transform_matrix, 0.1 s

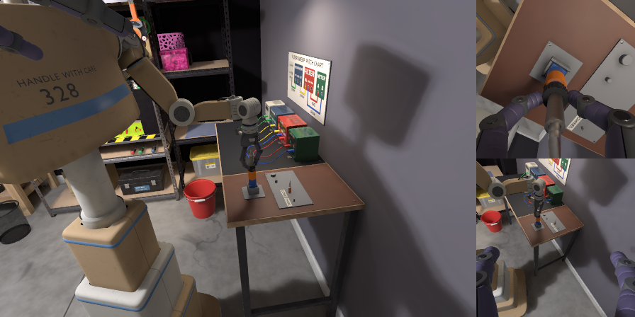R 348 -257 1471, 26 80 -54, 97 -24 11, 126, tips 0 -74 146, 0 74 147. L 418 355 976, 0 1 -100, 59 80 0, 24, tips 0 20 145, 0 -20 146. Base. Camera 565 -479 1468, -21 85 -48, 98 20 -7
right matrix: 0.039 0.965 0.259 0.348 0.555 -0.236 0.798 -0.257 0.831 0.113 -0.545 1.471; gripper: 0.126; thumb: 0.000 -0.074 0.146; index: 0.000 0.074 0.147
left matrix: -0.804 0.595 -0.001 0.418 0.595 0.804 0.006 0.355 0.004 0.004 -1.000 0.976; gripper: 0.024; thumb: 0.000 0.020 0.145; index: 0.000 -0.020 0.146
base: 0.000 0.000 0.000

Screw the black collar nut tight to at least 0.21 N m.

right matrix: 0.038 0.965 0.259 0.348 0.556 -0.236 0.797 -0.257 0.830 0.114 -0.546 1.471
left matrix: -0.439 0.898 0.002 0.418 0.898 0.439 0.006 0.355 0.004 0.004 -1.000 0.975; gripper: 0.009; thumb: 0.000 0.006 0.140; index: 0.000 0.002 0.137
